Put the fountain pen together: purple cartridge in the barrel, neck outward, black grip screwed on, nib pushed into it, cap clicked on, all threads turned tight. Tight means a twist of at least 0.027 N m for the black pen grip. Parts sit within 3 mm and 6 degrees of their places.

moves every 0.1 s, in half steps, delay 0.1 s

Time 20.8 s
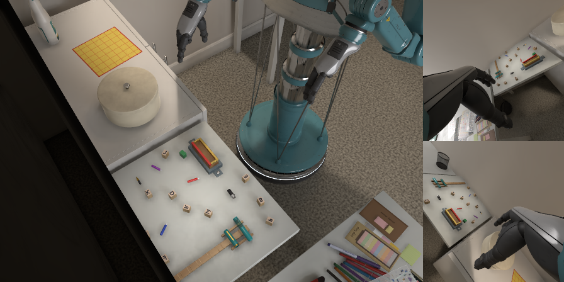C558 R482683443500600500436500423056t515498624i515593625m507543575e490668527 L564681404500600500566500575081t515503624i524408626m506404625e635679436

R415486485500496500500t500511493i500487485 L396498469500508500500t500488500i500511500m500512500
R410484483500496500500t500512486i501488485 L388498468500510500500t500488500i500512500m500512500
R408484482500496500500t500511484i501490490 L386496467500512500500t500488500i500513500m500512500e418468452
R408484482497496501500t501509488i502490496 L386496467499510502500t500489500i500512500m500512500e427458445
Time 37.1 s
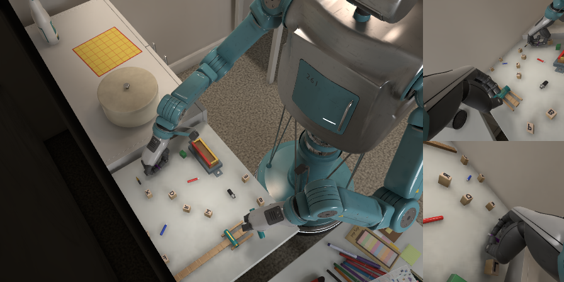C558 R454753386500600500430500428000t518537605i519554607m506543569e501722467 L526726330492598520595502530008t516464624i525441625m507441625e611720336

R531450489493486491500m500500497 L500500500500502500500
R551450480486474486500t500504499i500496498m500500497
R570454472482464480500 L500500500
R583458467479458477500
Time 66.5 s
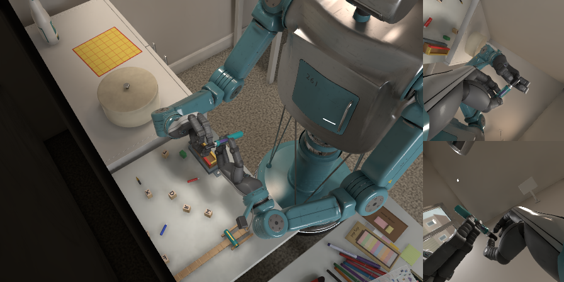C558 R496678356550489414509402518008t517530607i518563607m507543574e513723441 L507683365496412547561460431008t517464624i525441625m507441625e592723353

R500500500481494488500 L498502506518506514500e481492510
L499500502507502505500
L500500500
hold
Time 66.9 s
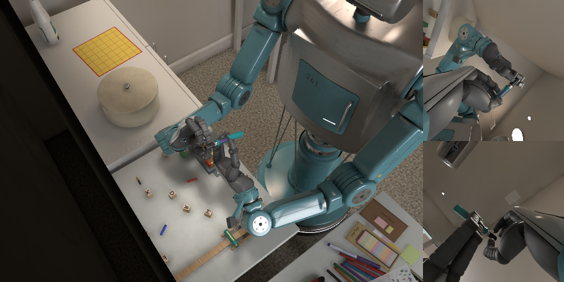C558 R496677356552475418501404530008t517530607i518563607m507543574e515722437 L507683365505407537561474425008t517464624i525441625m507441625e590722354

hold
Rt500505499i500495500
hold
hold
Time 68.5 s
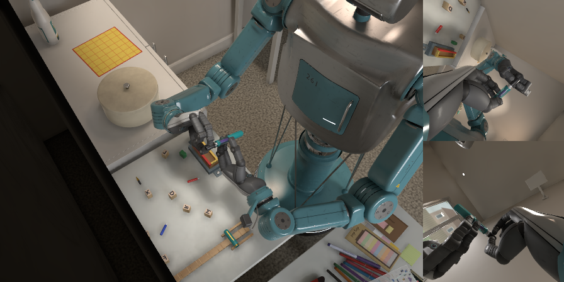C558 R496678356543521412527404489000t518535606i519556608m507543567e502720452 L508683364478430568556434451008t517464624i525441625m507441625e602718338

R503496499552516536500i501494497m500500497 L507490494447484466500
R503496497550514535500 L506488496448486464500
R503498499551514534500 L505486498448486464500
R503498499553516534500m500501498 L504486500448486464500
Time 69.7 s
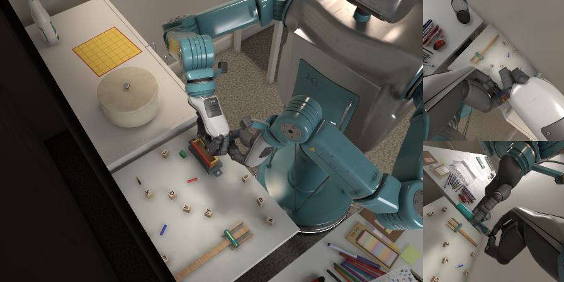C558 R495680357472595486548502413001t518534606i519556608m507544563e479669443 L509681364444552564491419558008t517464624i525441626m507441625e590667318

hold
hold
hold
hold
hold
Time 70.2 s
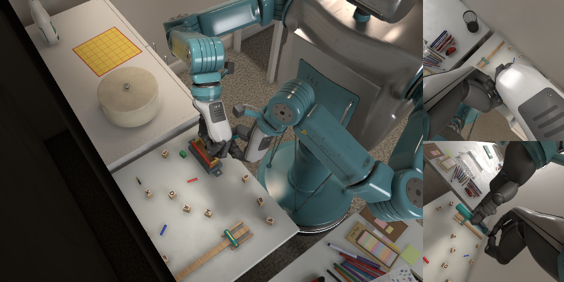C558 R495680358469595492547508412001t518534606i519556608m507544563e480667441 L509681365445558561487422562008t517464624i525441625m507441625e587665319

Rt500503499i500497498
R500500500496498498500t501500500i500499500 L500500500503500503500
R499500502488496493500t500499500i500501500 L501502498511502509500
R499500502478494485500t500498500i500502500 L502504496522506515500
R499502502465490475500t500497501i500503500 L500508496536512523500
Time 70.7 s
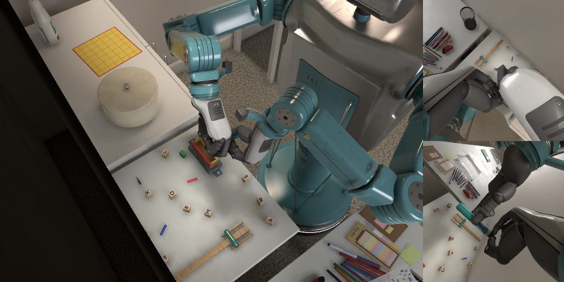C558 R495680357474595483549498413002t518534606i519557609m507544563e478670444 L509681364443549566493417555008t517464624i525441626m507441625e591669318

R497502503453486468500t500496500i500503500 L500510496548514530500e560578481
R497500503447484466500i500505500m500499502 L500514496553516534500
R497500503447484466500t500499499i499504499m500499506 L500512496552516536500
R498502504449484466500t500501500m500500507 L499514497552516536500
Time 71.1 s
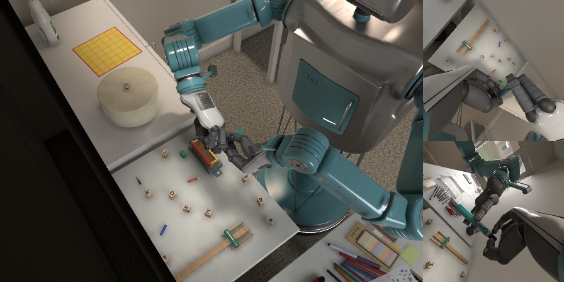C558 R496680357500586449553457427008t518530606i519562608m507543565e478687457 L508681364445509583518404522008t517464624i525441626m507441625e602687315

R497502503447484466500m500500506 L498514499553516534500
R497502501448484464500m500500506 L496512500553516534500
R497504501448486464500 L496512500553514534500
R497504501450486465500 L496512500550514535500
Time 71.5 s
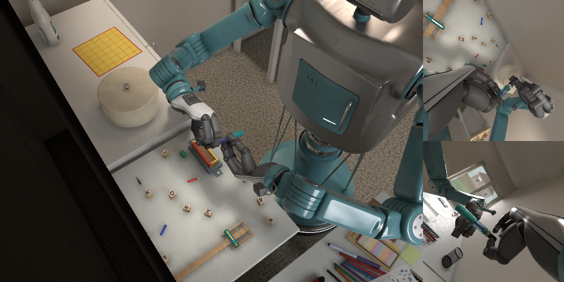C558 R496679356525558422544422456007t518531606i518563608m507543573e487706461 L508682364458464583542411482008t517464624i525441626m507441625e607705323

R497504501447486466500 L494512504550514535500
R498504499447484466500 L493510506552516536500
R498506499447484466500 L493510508553516534500
R500504500447484466500 L493508508553516534500
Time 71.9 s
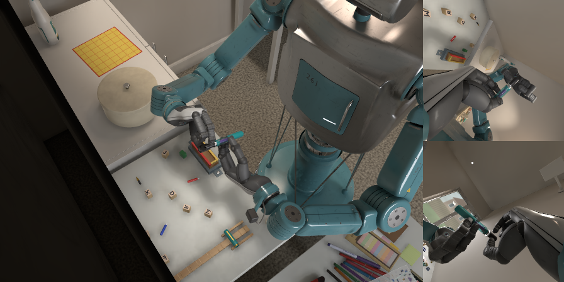C558 R496678356544517412524403494007t518531606i518563608m507543574e503721452 L508683364480427565557437447008t517464624i525441626m507441625e601719339

R501504498449486466500 L493508508551514534500
R501502498457488472500e544502444 L494506509542512530500
R501502498467490480500 L496504509531510524500
R500500500481494488500 L498500506518506514500
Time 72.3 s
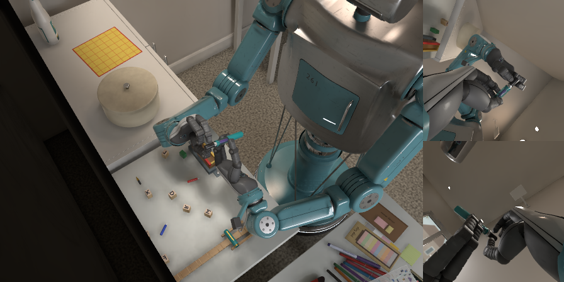C558 R496677356552479417503404526007t518531606i518563608m507543574e513723440 L508683365503408540561470427008t517464624i525441626m507441625e591721352

hold
L500500500502500501500
L500500500
hold
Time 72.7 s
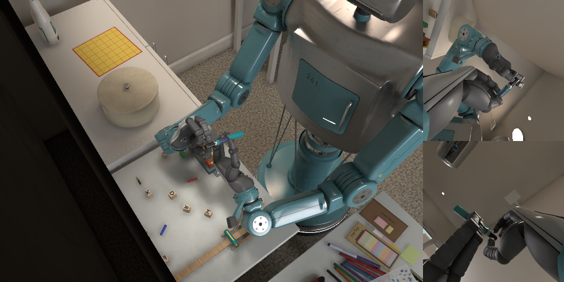C558 R497677356552475418501404529007t518531606i518563608m507543574e514722438 L507684365505407537561474425008t517464624i525441626m507441625e590721354

Rt500505500i500495500
hold
hold
Ri501495500
Rt500497500i500499500
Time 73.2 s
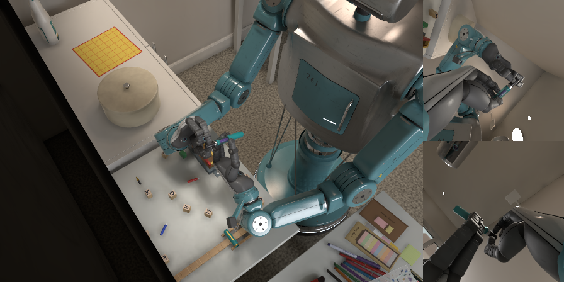C558 R497677356552476418501404529001t518535607i518559608m507543574e514722438 L507683365505407537561474425008t517464624i525441626m507441625e590721354

Rt500499499i500498499
Rt500503497i500497497m500500497
Ri501496497
R500500500505502504500m500500497 L500500500493498495500
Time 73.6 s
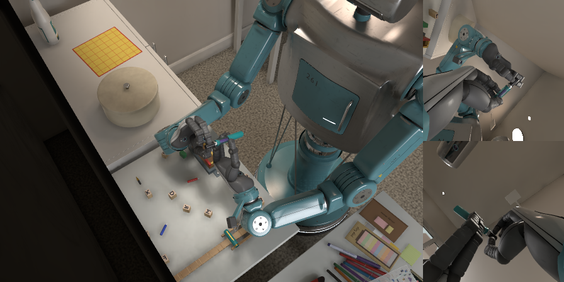C558 R497677356552476418501404529001t518534605i519557607m507543572e514722438 L507683365505407537561474425008t517464624i525440626m507441625e590721354

R502498501515504510500t501504499i501495499m500500497 L503498497483496489500
R502498501529508520500m500500497 L505496493471492480500
R502498501543512528500i501495498m500500497 L506494491459488473500
R502496501549516533500t501505498i501495497m500500497e435486571 L507494492451486467500
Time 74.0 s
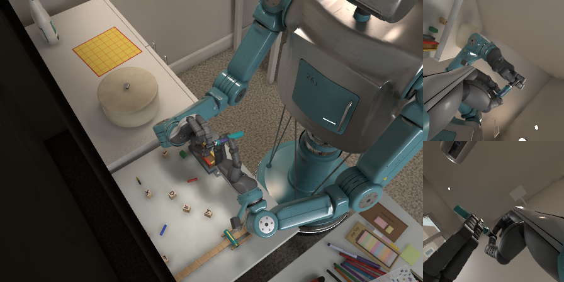C558 R497678356550493414512402514000t518535606i519556608m507543568e509723446 L508683365494414550560457433008t517464624i525441625m507441625e597721346

R502496501553516534500m500500497 L507492492447484466500
R503496499553516534500 L507490494447484466500
R503496499552516536500m500500497 L507490494447484466500
R504496500550514535500 L506490496448484464500
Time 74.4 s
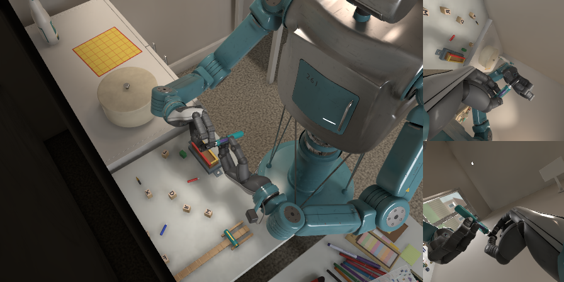C558 R497679356536538415535410475000t518535605i519556607m507543565e492713459 L508683364469443576552423463008t517464624i525441625m507441625e606712329

R503496499551514534500 L505488498448484464500
R503496499553516534500m500501499 L504486500448486464500
R503498499553516534500 L503488499448486464500
R503498499553516534500 L502488501448484464500
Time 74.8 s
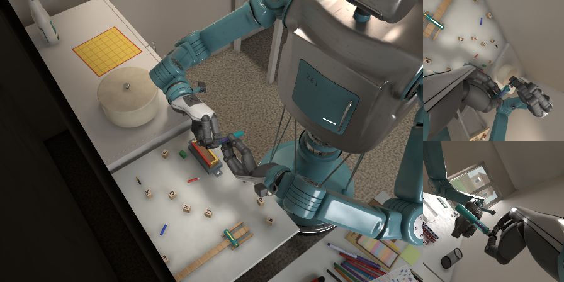C558 R496680356513574433550437440000t518535605i519556607m507544563e480693461 L509682364450485586531405502008t517464624i525441625m507441625e606694317

R502498496553516534500 L501488503447484466500
R503498497553516534500 L501486503447484466500
R503498497553516534500 L500486504448484464500
R501498498547516532500 L500488506453486468500e442406515
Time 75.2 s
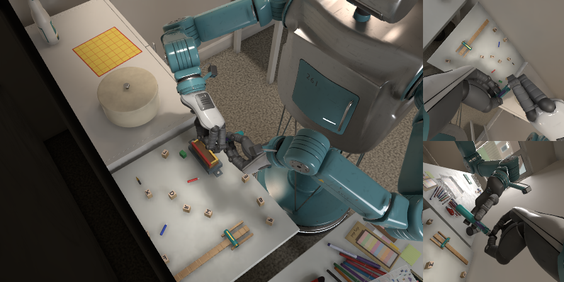C558 R496681357486593466553478418000t518535605i519556607m507544563e477674450 L509681364443530576505409540008t517464624i525441625m507441625e596674315

R501498498539512527500 L498490506459488473500
R502500501527508518500 L498494504473492481500
L499498502489496491500
R500500500
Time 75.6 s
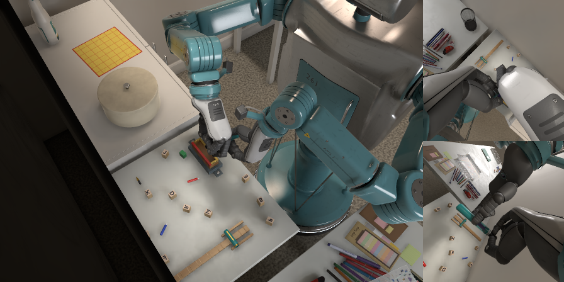C558 R495680358469595492547508412000t518535605i519556608m507544563e479665442 L509680365445557561487422562008t517464624i525441625m507441625e588663319

hold
L500500500500500500500
Rt500504499i500496498
Rt500501500i500498500 L500500500502500501500
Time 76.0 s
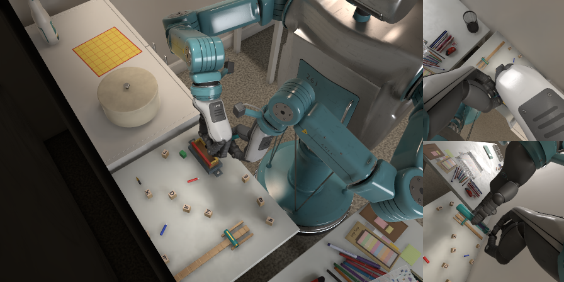C558 R495680358469595492547508412000t518535605i519556608m507544563e479665442 L508681365445558560487423562008t517464624i525441625m507441625e588663319

R500500500496500498500t500499500i500501500 L500500500504502502500
R500500500488496493500t500499500 L501502498512504507500
R499500502476494484500t500498500i500502499 L502504496524506516500
R499502502464488477500t500497500i500502500 L500510494537510526500
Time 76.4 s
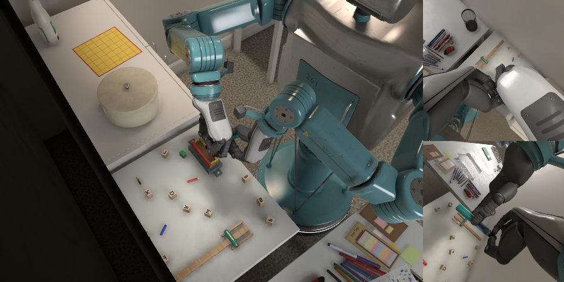C558 R495680358473595486549501413002t518534606i519558608m507544563e478669445 L509681365444552565491419557008t517464624i525441625m507441625e591667317

R498502504454486469500t500496500i500504500 L500512496546514531500
R498502504450484465500t500498500i500504500m500500502 L500512496551516534500
R497500503447484466500i499503500m500499506 L499512497553516534500
R497500503447484466500 L499512497553516534500
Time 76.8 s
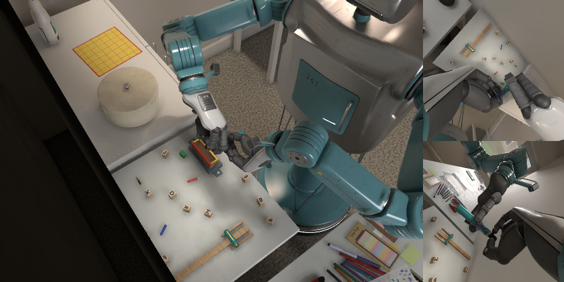C558 R496680357496588453553462424008t518531606i519562608m507544564e477686458 L508681364444515582515405527008t517464624i525441625m507441625e603686315

R497502503448484464500m500500506 L497512497553516534500
R497504501448486464500t500500501m499500506 L496514498553514534500
R498504499447486466500 L496514500552514536500
R497504501449484466500 L495512502552514536500
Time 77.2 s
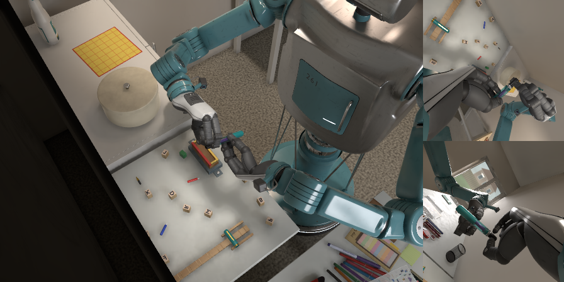C558 R496679356522562425545425451007t518531606i518563608m506543572e486705462 L508682364455469584539409487008t517464624i525441625m507441625e607705322

R497504501447484466500m500500502 L494510504552516536500
R497504501447486466500 L493512506550516535500
R500504500447486466500 L493510508550516535500
R500504500447484466500e570534438 L494508509553514534500
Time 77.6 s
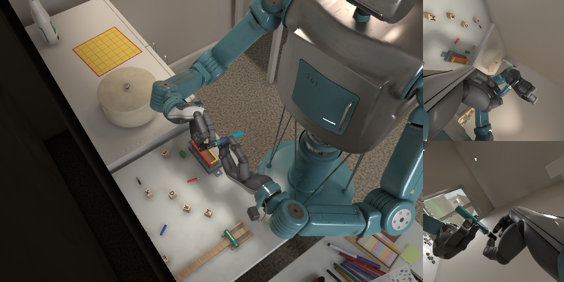C558 R496678356542522412527404489007t518531607i518563608m506543574e502721453 L508683364477431569556433451008t517464624i525441625m507441625e601718338

R501504498449484466500 L494506509551514534500
R501502498457486472500 L494506509544512531500
R501502498468490478500 L495504507533510524500
R500500500481494488500 L496502505519506512500
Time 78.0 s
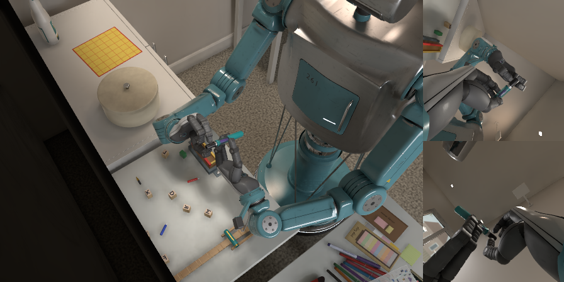C558 R497677356551482416505403524007t518531607i518563608m506543574e513723441 L508684365501409542562467428008t517464624i525441625m507441625e591722352

hold
hold
hold
Rt500503500i501497500
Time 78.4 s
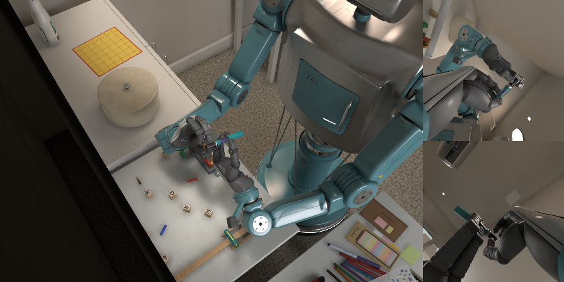C558 R497677357552476418501404529007t518531607i518563608m506543574e513722439 L507683365504407537561473426008t517464624i525441625m507441625e590721353

Rt500505500i501495500
hold
Ri500495500
Rt500497500i500495500
Rt500498499i500499499
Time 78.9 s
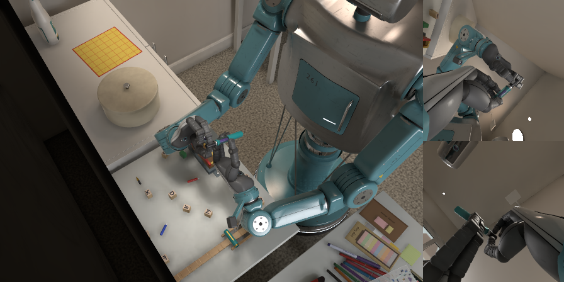C558 R497677357552476418501404529001t518534607i518558608m506543574e513722439 L507683365504407537561473426008t517464624i525441625m507441625e590721353

Rt500502498i500498498m500500498
Rt501506497i501497497m500500497
R500500500502502501500m500500497 L500500500498500499500
R500500500510504506500t500505498i501495498m500500497 L503498499490498494500
